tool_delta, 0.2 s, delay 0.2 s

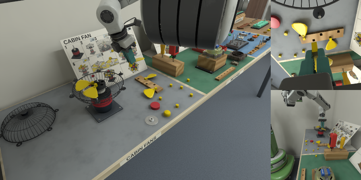R -41 332 683, 26 94 22, -64 0 77, 9. Base. Camera 531, -4 59 81, 100 7 0

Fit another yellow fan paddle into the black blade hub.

R592514437500500500491 B500500500
